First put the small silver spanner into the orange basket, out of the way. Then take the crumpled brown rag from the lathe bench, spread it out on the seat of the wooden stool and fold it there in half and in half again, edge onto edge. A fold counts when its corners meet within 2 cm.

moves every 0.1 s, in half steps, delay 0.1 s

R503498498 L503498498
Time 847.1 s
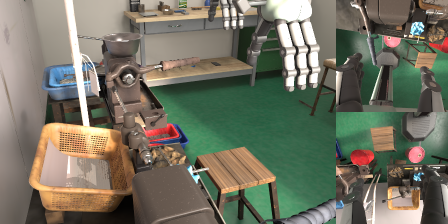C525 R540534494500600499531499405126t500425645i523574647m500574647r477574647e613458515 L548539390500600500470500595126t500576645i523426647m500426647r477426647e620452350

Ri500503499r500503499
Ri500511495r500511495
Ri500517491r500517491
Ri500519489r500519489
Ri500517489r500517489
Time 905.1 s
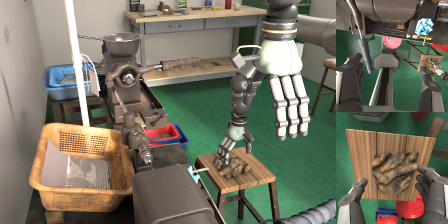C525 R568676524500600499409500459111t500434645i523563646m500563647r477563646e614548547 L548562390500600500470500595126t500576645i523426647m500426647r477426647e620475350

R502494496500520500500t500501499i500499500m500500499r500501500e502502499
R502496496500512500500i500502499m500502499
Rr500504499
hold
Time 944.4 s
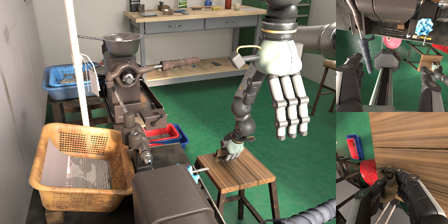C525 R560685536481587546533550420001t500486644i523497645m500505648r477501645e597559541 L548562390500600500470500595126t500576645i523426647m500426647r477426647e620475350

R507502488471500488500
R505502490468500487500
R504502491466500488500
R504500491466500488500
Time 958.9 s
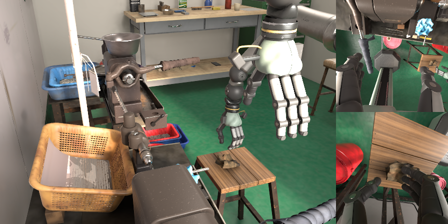C525 R563673540494599488558494419046t500465645i523530647m500530647r477530647e613539547 L548562390500600500470500595126t500576645i523426647m500426647r477426647e620475350

R502508477510534494500
R505506478509534492500
R503508479507532493500
R502510480506528494500
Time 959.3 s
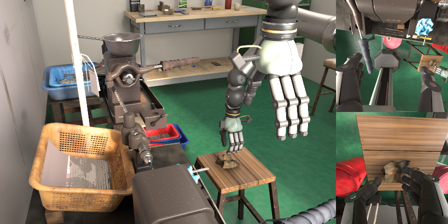C525 R563675536497600496534498406045t500467645i523530647m500530647r477530647e610542546 L548562390500600500470500595126t500576645i523426647m500426647r477426647e620475350

R500516486505520497500
R501522490503512498500
R504526495
R502526496
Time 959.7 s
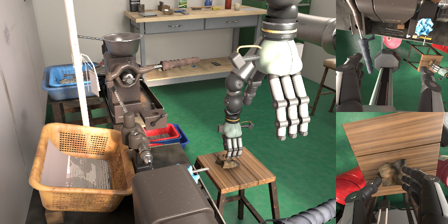C525 R563678533500600500522500402045t500467645i523530647m500530647r477530647e607545546 L548562390500600500470500595126t500576645i523426647m500426647r477426647e620475350

R504522495
R506518491
R507518488
R507516488
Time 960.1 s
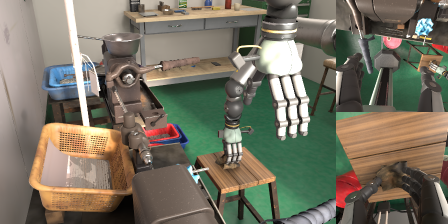C525 R564684532500600500521500402045t500467645i523530647m500530647r477530647e604549545 L548562390500600500470500595126t500576645i523426647m500426647r477426647e620475350

R505514492
R502512496
R503512498
R502510499
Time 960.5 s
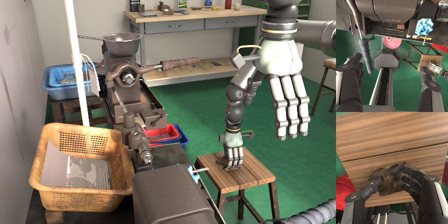C525 R564688530500600500521500402045t500467645i523530647m500530647r477531647e603552544 L548562390500600500470500595126t500576645i523426647m500426647r477426647e620475350

R502506499
hold
hold
R502486499t500499500i500503500m500502500r500502500
